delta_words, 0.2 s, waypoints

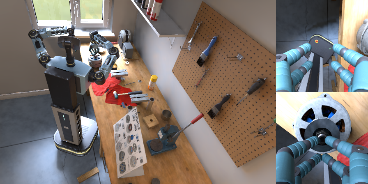R -256 1120 1515, 0 100 3, 90 1 -45, 9, tips 18 -12 128, 19 13 129, -19 6 128, -19 -7 128. L -457 1080 1469, -1 100 2, 96 0 29, 36, tips 19 26 131, 19 -26 131, -19 -26 131, -19 25 131. Base. Camera 1281, 14 72 68, 98 -19 0

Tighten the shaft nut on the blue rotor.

R down 16 tipnear 2 cw 1 close 9t500501500i500493500m500499499r500502499 L right 1 down 1 away 2 tipaway 0 close 1i500500500m500500500r500499499 B500500500
